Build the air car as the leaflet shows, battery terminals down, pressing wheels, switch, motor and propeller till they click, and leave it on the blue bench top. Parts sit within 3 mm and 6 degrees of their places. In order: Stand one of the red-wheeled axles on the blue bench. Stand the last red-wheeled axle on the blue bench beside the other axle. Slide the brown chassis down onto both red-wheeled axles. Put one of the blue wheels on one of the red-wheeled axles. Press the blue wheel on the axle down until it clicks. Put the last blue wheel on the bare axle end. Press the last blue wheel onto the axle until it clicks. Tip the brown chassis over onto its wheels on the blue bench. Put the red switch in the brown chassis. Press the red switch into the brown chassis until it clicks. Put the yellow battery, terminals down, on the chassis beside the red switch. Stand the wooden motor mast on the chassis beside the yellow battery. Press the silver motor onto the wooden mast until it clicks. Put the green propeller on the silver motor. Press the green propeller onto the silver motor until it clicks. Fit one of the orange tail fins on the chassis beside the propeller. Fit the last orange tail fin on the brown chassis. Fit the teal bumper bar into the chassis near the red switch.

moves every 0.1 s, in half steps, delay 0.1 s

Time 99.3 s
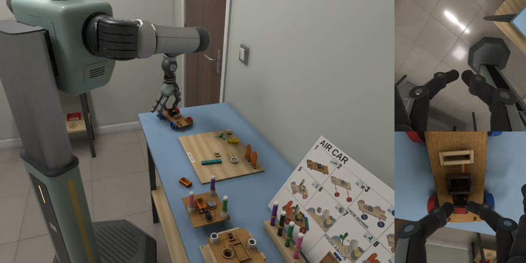C531 R472671589500600503419501441017t500482645i523587641m500516646r477593637e503568529 L362587623500600499580500440003t500511645i523399631m500491646r477399631e305494578

R499508498
hold
hold
hold
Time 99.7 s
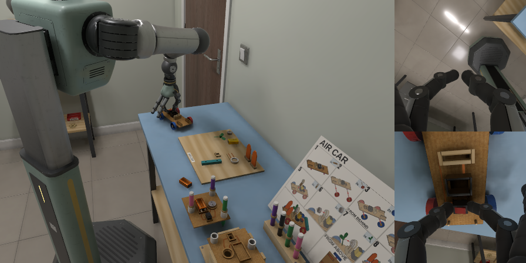C531 R472672590500600503419501441017t500482645i523587641m500516646r477593637e503569529 L362587623500600499580500440003t500511645i523399631m500491646r477399631e305494578

hold
R500500496t500503499m500496499
Rt500501500m500499500
R501502497t500499500m500501500
hold
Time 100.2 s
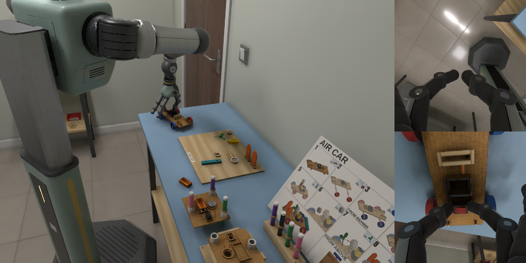C531 R472673590500600503419501441018t500481645i523587641m500517646r477593637e503569529 L362587623500600499580500440003t500511645i523399631m500491646r477399631e305494578

Rt500499500m500501500
R501496497t500499500
R500492496499500503500t500498500m500502500
R500488496497500504500
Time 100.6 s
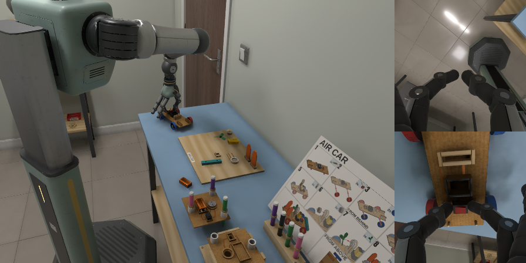C531 R472673590500600503419501441021t500480645i523587641m500518646r477593637e503569529 L362587623500600499580500440003t500511645i523399631m500491646r477399631e305494578

R501482497495500507500i500504498r500502498
R501478497493500508500t500499500i500509494m500501500r500506496
R501480497495500507500t500499500i500511492m500501500r500507494
R500486496497500506500t500499500i500510492r500508493
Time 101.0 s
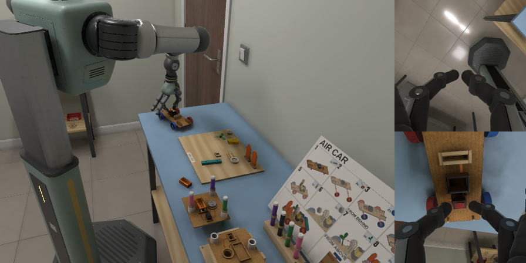C531 R472669589494600499419495441024t500479645i523593637m500520646r477594636e503568529 L362587623500600499580500440003t500511645i523399631m500491646r477399631e305494578

Ri500507494r500507494
R501496497i500505496
hold
hold
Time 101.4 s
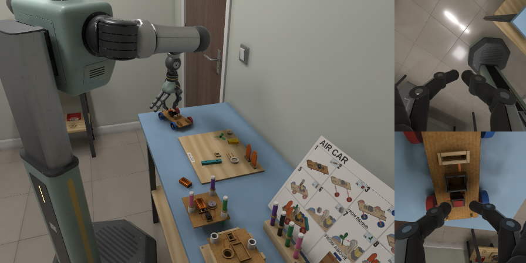C531 R472668589492600498419492441025t500478645i523602630m500520647r477600632e504567529 L362587623500600499580500440003t500511645i523399631m500491646r477399631e305494578

Rt500502500m500498500
Rt500505500m500495500r500502498
hold
Rt500505500m500495500
Rt500505500m500495500
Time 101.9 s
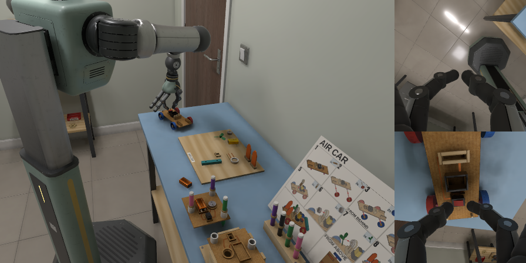C531 R472668589492600498419492441017t500482645i523603629m500516647r477601631e504567529 L362587623500600499580500440003t500511645i523399631m500491646r477399631e305494578

Rt500501500m500499500
Rt500510496i500497502m500485494r500501499
Rt500501500i500500499m500499500r500502498
Rt500504499i500501500m500494498
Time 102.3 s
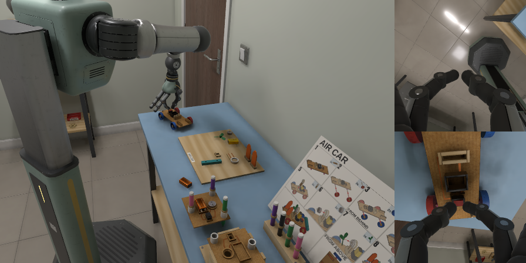C531 R472668589492600498419492441003t500487644i523601631m500508644r477600632e504567529 L362587623500600499580500440003t500511645i523399631m500491646r477399631e305494578

Rt500512495i500498502m500484492r500499500
Rt500499501i500501500m500501501r500503497
R501504497m500507504r500503498
R501508497m500507503r500505495
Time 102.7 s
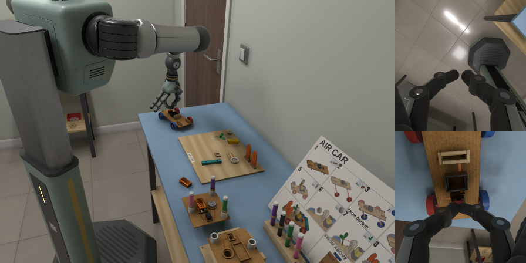C531 R472668589492600498419492441000t500489643i523602630m500506644r477598633e504567529 L362587623500600499580500440003t500511645i523399631m500491646r477399631e305494578

R500512496
R501516497
R501518497
R500518496
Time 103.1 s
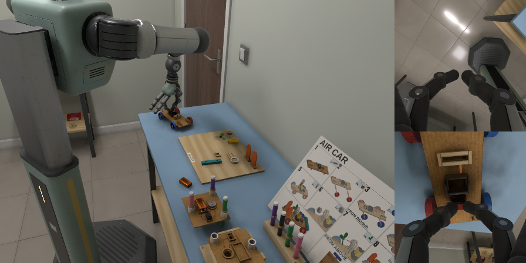C531 R472670589492600498419493441006t500488644i523602629m500511646r477602629e503569529 L362587623500600499580500440003t500511645i523399631m500491646r477399631e305494578

R499522494t500499501
R499526494t500499501
R499524494t500503499i500499501m500492497r500499501
Ri500497503m500490497r500498502
